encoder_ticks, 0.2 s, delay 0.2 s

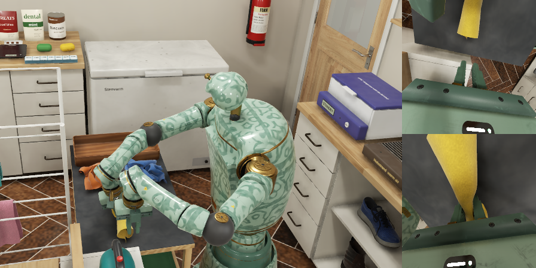R joints 97 -13 -83 43 134 -124 9, 534 77 21, -25 -1 -97, 97 1 -25, 18. L joints 105 50 -83 101 136 -117 1, 524 242 102, -1 -9 -100, -100 0 2, 15. Torso joints 218. Base. Camera 712 1371 1132, -28 -82 -50, -96 28 8
3149,1899,1107,2541,3568,641,2154,18,3248,2621,1107,3200,3592,722,2056,15,218,0,0,2048

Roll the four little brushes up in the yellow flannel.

3150,1864,1115,2450,3574,619,2112,14,3248,2620,1107,3198,3592,721,2056,15,218,0,0,2048
